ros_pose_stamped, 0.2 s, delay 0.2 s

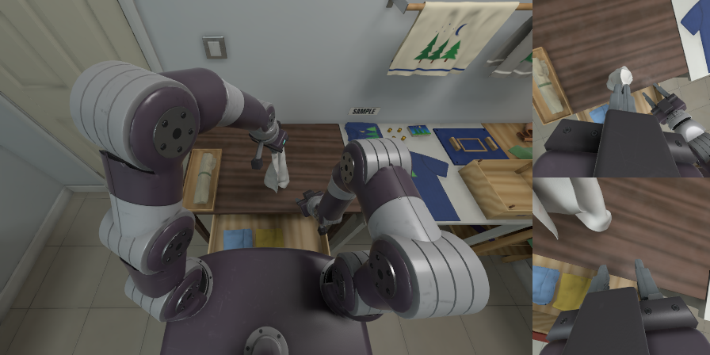R 382 -149 897, 60 12 -79, 40 -90 17, 45. L 452 -28 1117, 37 -21 -90, -49 -87 1, 2. Base. Head 0 57. Camera 12 -1 1630, 54 0 -84, 0 -100 0
right_pose: {position: {x: 0.3819, y: -0.1491, z: 0.8974}, orientation: {x: 0.919, y: 0.226, z: 0.323, w: 0.015}}
right_gripper: {position: 0.0453}
left_pose: {position: {x: 0.4517, y: -0.0275, z: 1.1174}, orientation: {x: 0.945, y: -0.244, z: 0.211, w: 0.058}}
left_gripper: {position: 0.0018}
base: {forward: 0.0000, left: 0.0000, turn_left: 0.000}
head: {pan: 0.002, tilt: 1.001}

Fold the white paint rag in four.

right_pose: {position: {x: 0.3980, y: -0.1334, z: 0.9076}, orientation: {x: 0.894, y: 0.178, z: 0.411, w: -0.009}}
left_pose: {position: {x: 0.4975, y: -0.0365, z: 1.1244}, orientation: {x: 0.941, y: -0.228, z: 0.242, w: 0.061}}
left_gripper: {position: 0.0000}
base: {forward: -0.0001, left: 0.0000, turn_left: 0.000}
